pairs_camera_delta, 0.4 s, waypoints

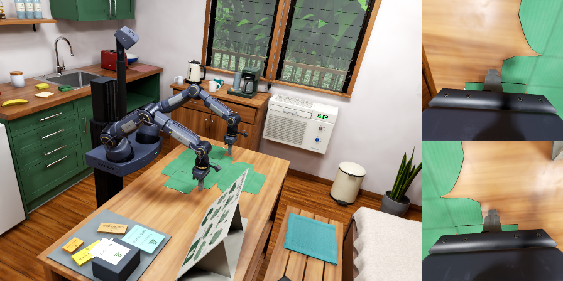R -53 241 1505, -7 90 43, -39 37 -84, 0. L 119 77 1871, -8 90 43, -39 37 -84, 0. Base. Camera 899, 10 -89 -44

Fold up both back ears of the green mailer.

R: position x=+0 y=+5 z=+4 | L: position x=-1 y=+10 z=+2 rotation rx=-0.2 ry=+0.1 rz=-0.2 grip=+1 | base forward=+0 left=+0 turn_left=+0.0
